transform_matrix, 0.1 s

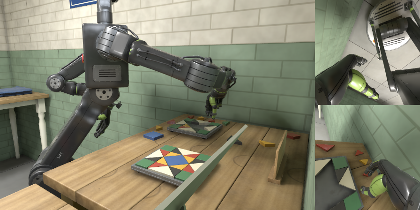R 492 -98 869, -1 0 -100, 19 98 0, 39, tips 15 20 124, 24 73 125, 7 73 125, -10 40 66, -21 39 59. L -62 193 755, -86 -22 -46, -38 -32 87, 96, tips 15 12 123, 21 -106 124, 4 -106 125, -13 -107 122, -28 -104 102. Base. Camera -24 -1025 1135, 25 94 -21, 97 -26 0
right matrix: -0.982 0.189 -0.006 0.492 0.189 0.982 -0.001 -0.098 0.005 -0.002 -1.000 0.869; gripper: 0.039; thumb: 0.015 0.020 0.124; index: 0.024 0.073 0.125; middle: 0.007 0.073 0.125; ring: -0.010 0.040 0.066; little: -0.021 0.039 0.059
left matrix: 0.334 -0.385 -0.860 -0.062 -0.923 -0.320 -0.215 0.193 -0.192 0.866 -0.462 0.755; gripper: 0.096; thumb: 0.015 0.012 0.123; index: 0.021 -0.106 0.124; middle: 0.004 -0.106 0.125; ring: -0.013 -0.107 0.122; little: -0.028 -0.104 0.102
base: 0.000 0.000 0.000

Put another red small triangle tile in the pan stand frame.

right matrix: -0.973 0.232 0.004 0.514 0.232 0.973 -0.002 -0.063 -0.004 -0.001 -1.000 0.865; thumb: 0.015 0.019 0.124; middle: 0.007 0.074 0.125; little: -0.021 0.040 0.059
left matrix: 0.334 -0.385 -0.860 -0.062 -0.923 -0.318 -0.216 0.193 -0.191 0.866 -0.462 0.755
